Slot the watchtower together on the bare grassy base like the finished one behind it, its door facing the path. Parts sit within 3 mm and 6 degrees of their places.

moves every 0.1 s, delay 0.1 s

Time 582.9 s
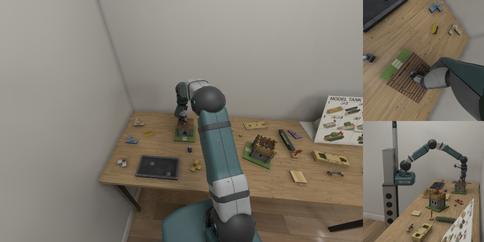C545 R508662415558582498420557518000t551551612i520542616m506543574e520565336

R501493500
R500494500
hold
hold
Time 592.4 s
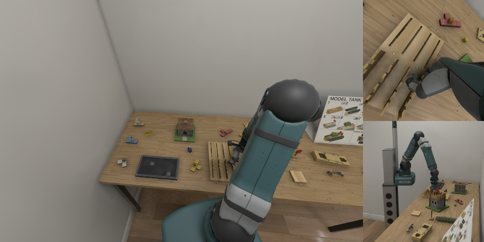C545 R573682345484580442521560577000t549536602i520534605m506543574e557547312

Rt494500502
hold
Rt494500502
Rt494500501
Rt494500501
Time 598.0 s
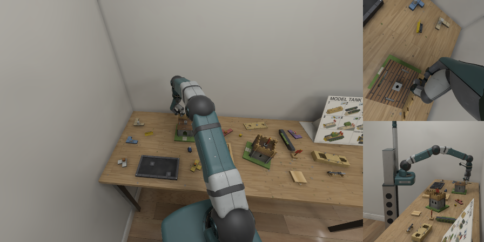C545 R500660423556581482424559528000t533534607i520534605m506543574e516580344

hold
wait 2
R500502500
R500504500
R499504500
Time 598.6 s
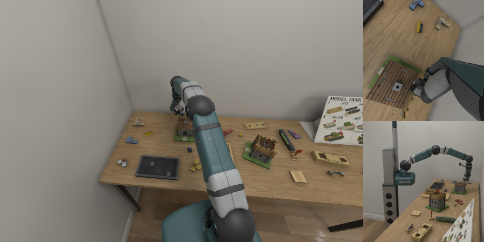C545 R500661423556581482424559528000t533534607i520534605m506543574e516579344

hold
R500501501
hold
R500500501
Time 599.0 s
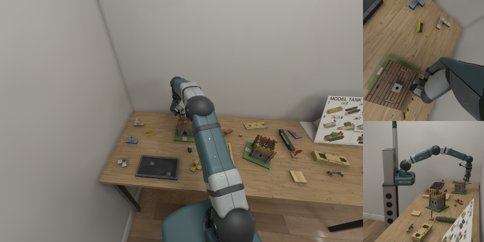C545 R500662423556581482424559528000t533534607i520534605m506543574e516580344

hold
hold
Rt499502499
Rt504502498
hold
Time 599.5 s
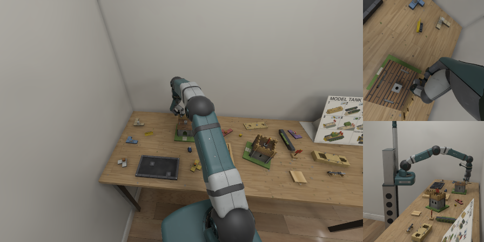C545 R500662423556581482424559528000t534534607i520534605m506543574e515580345

Rt504502498
Rt504501498
Rt504501498
Rt504501498
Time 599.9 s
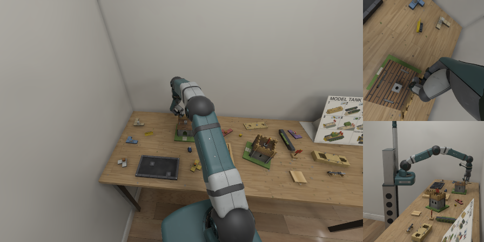C545 R500662423556581482424559528000t539536605i520534605m506543574e515580345

Rt504500499
Rt505500499
Rt505500499
Rt504500499
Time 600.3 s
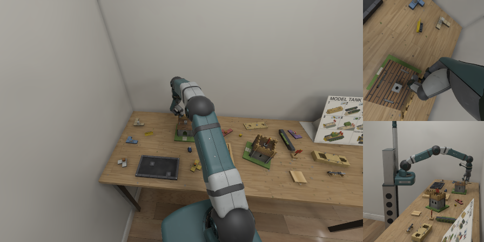C545 R500662423556581482424559528000t544536603i520534605m506543574e515580345

Rt503500499
R501499500
R501494501
R501487502500501500500
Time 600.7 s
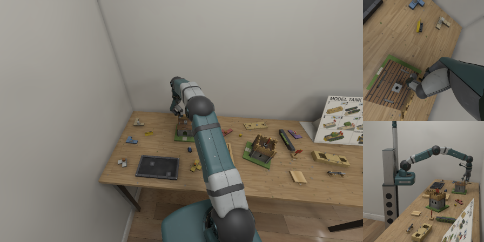C545 R500662423556581482424559528000t549536602i520534605m506543574e516580345

R502476500
R505470495500503500500
R514478482499511500500
R524492468499519500500
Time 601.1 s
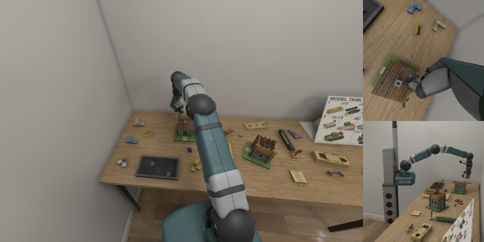C545 R501652423556581481425559530000t549536602i520534605m506543574e517577343

R529501462499522500500
R531506460499523500500
R530509460499523500500
R531511460500523500500
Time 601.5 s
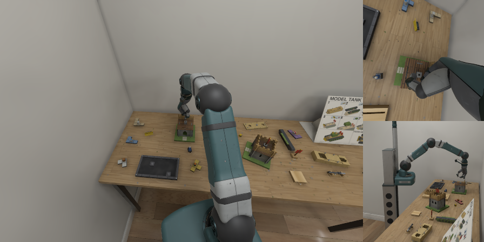C545 R513651407547581464438559551000t549536602i520534605m506543574e524560332

R531511460500523500500
R531511460499523500500
R530512460499522500500
R531512460499522500500
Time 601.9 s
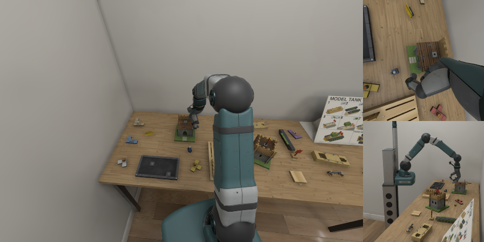C545 R526656389530581450459559570000t549536602i520534605m506543574e531550322

R531511460499522500500
R531511460499523500500
R531511459499523500500
R531511459499522500500
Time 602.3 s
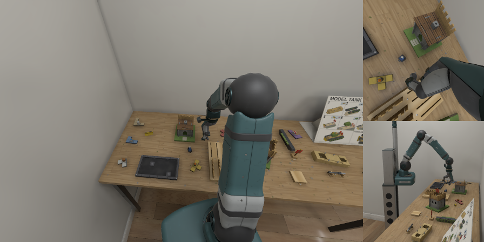C545 R539662370511581442486559579000t549536602i520534605m506543574e537544312

R531512459499522500500
R530513461499521500500
R523518470500517500500
R515524480500511500500
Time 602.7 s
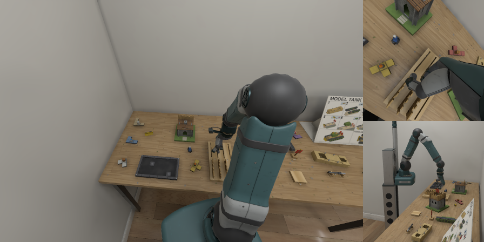C545 R552667352490580441513560579000t549536602i520534605m506543574e543540304

R507526490499505500500
R502525497
R500520500
R499515501
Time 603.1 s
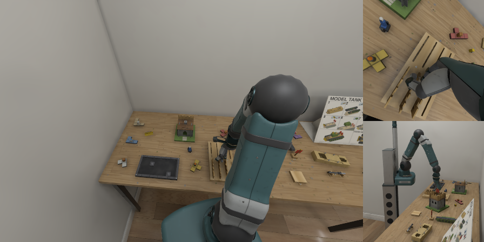C545 R555678346484579442521561577000t549536602i520534605m506543574e547543309

R499508501
hold
hold
hold
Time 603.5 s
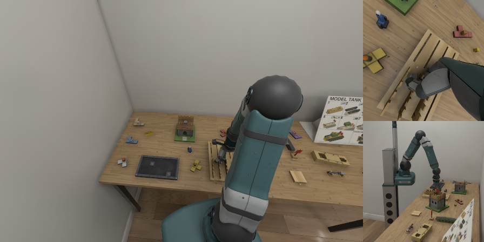C545 R555682347484580442521560577000t549536602i520534605m506543573e548545313

hold
Rt495500501
hold
hold
Rt496500501
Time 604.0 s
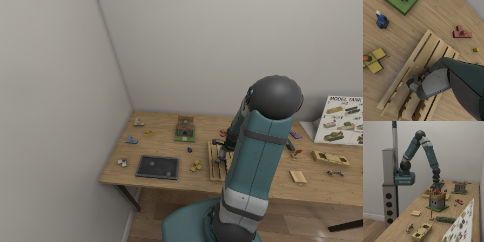C545 R555682347484580442521560577000t545536603i520534605m506543573e548545313

Rt496500501
Rt496500501
Rt496500501
Rt496500501
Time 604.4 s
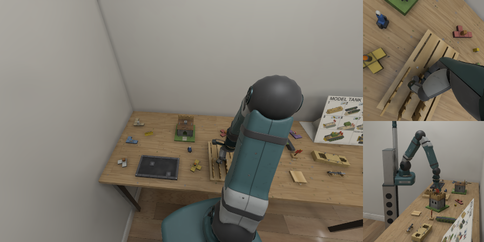C545 R555682347484580442521560577000t541536604i520534605m506543573e548545313

Rt496500501
Rt496500501
Rt496500501
Rt496500501
